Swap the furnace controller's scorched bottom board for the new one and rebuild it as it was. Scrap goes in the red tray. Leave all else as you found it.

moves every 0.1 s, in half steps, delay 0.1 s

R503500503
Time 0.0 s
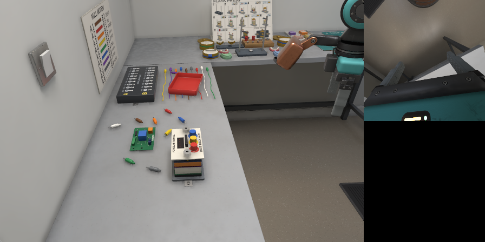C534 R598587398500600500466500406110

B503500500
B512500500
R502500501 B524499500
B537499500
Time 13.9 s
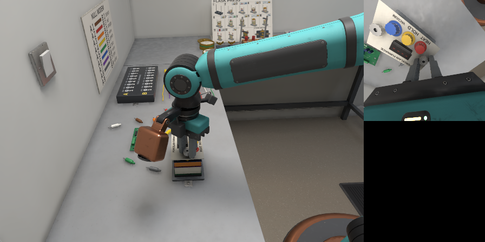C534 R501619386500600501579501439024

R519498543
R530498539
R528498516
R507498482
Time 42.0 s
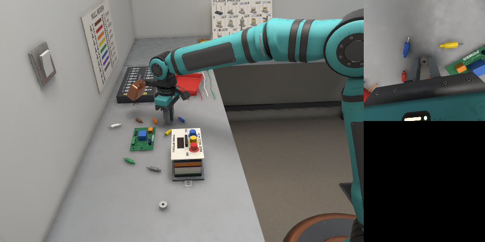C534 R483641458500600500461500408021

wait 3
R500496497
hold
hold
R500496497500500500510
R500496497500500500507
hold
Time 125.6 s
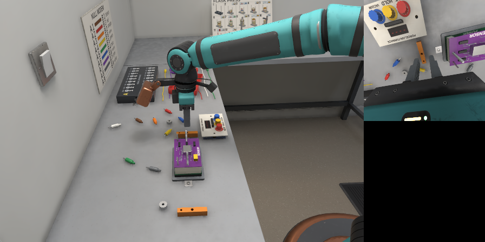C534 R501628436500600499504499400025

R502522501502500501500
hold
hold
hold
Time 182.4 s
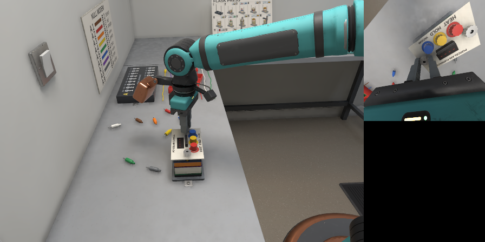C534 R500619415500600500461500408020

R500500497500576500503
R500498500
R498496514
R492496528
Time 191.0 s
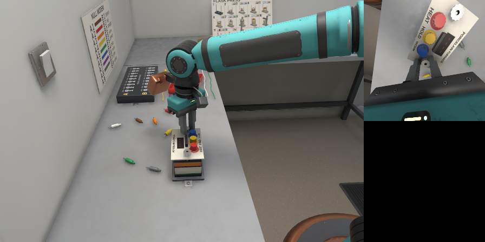C534 R501620415500600500426500433024

R499498483
R521496457
R533498462
R528496482
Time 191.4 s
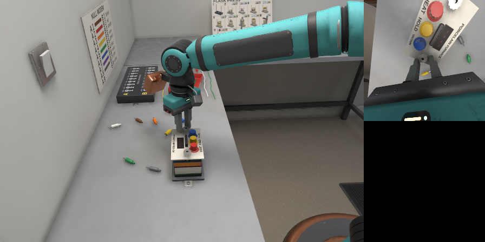C534 R499620416500600500426500433024

R504498517
R482498542
R469498536
R473500516
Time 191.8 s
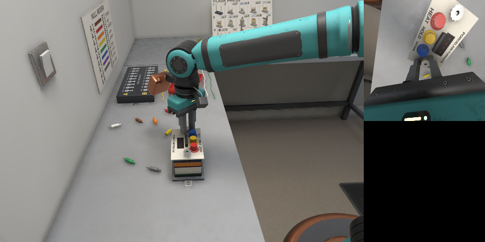C534 R500619416500600499426500432024

R491498492
R509498474
R517498477
R519498484
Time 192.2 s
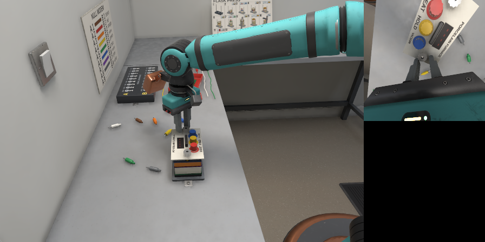C534 R498620417500600500426500433024

hold
R507498498
hold
R503498500
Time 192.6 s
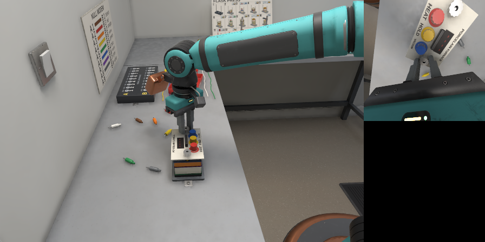C534 R500620415500600500426500433023

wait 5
R503498500
hold
hold
R497498516
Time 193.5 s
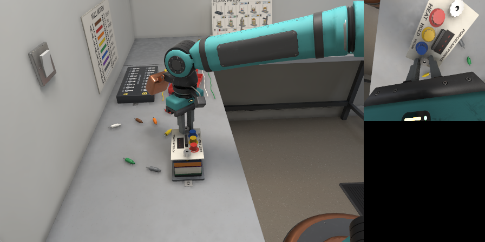C534 R501620415500600500426500433023

R489498528
R483498523
R485498508
R504498480
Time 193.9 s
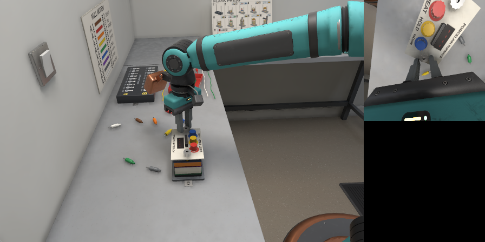C534 R498620418500600499426500433023

R522498459
R534498463
R530496484
R507498517
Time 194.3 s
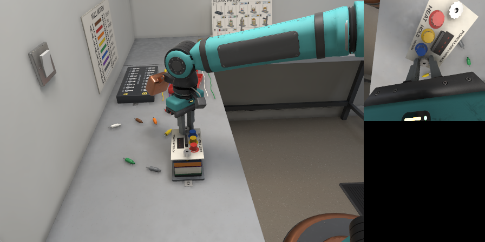C534 R502620414500600500426500433023

R482498542
R469498536
R474498517
R497498485
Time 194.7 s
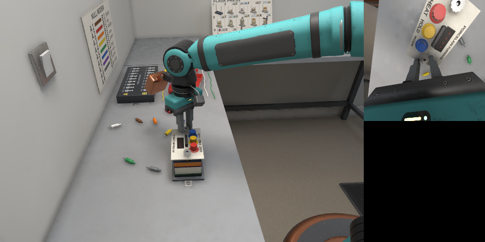C534 R499620418500600499426500432023

R521496460
R534498463
R531496482
R516498506
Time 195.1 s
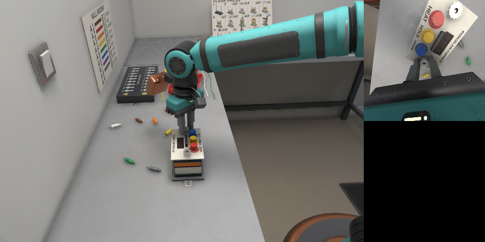C534 R502620413500600500426500433023

R500498521
R490498518
R489498509502502501489
hold
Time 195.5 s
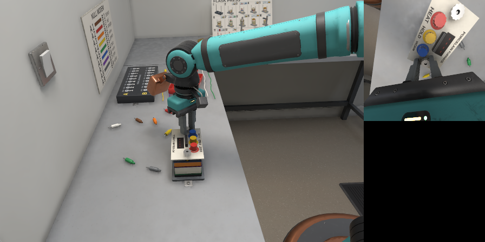C534 R501620415500600499426500432024

R497498503
hold
R499498504501502498500
R499498504501518498490
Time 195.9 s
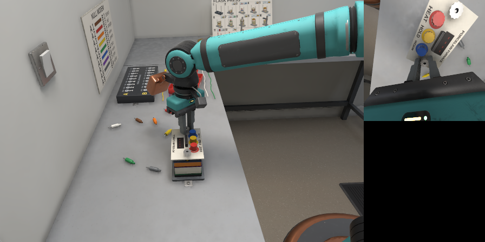C534 R501620415500600500426499433020

R499498504501532498500
R499498504502540501500
R499498504502536501500
R499498504502526501500
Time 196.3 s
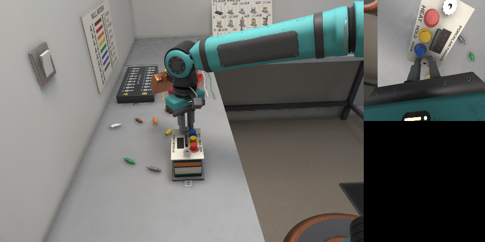C534 R501620415500600499417500444020

hold
hold
hold
hold
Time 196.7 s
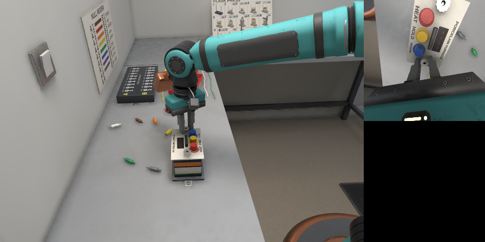C534 R501620415500600499413500450020

R503498500500500500500
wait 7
R503498500500500500510
R503498500500500500508
hold
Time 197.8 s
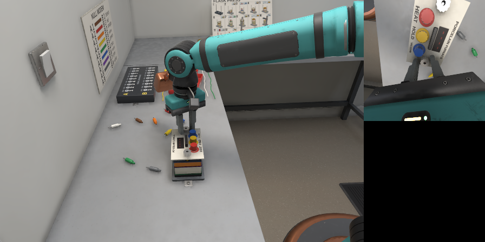C534 R501620415500600499413500450030

R500484500502502501500
R499464502
R503434503
R510408504
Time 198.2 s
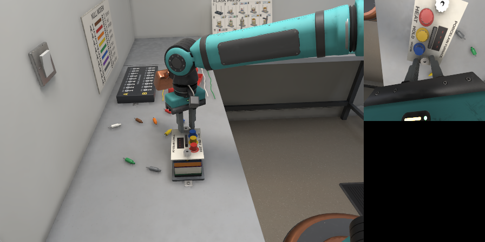C534 R501616415500600500413500451028

R534398503
R564404502500500500540
R595420503500500500540
R615440504500500500540
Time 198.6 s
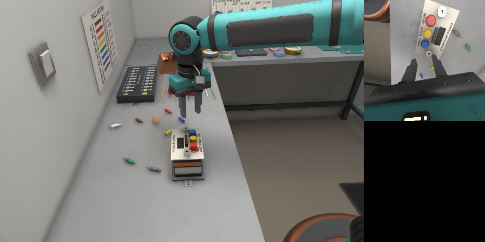C534 R506603416500600500413500451049

R624454504501502498540
R625464505501500498540
R611470503
R591476502
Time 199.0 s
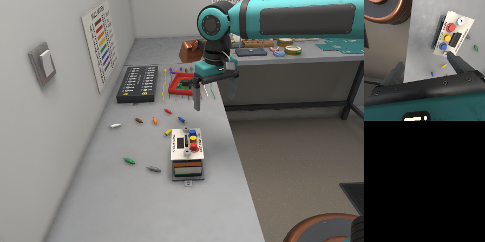C534 R524596416500600500413500451109

R562482501500500500500
hold
hold
hold
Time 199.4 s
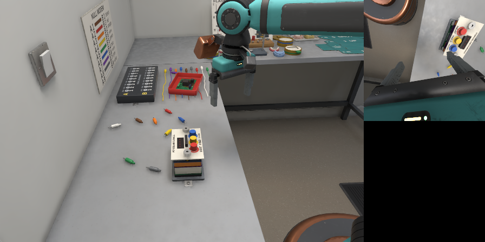C534 R534593417500600500413500451109

hold
hold
hold
hold
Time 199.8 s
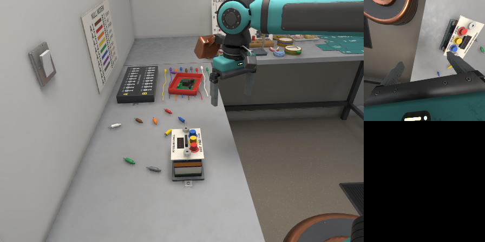C534 R534593417500600500413500451109

hold
hold
hold
hold
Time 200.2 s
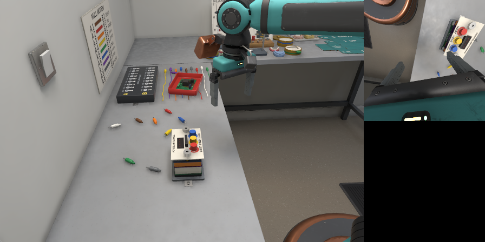C534 R534593417500600500413500451109

done
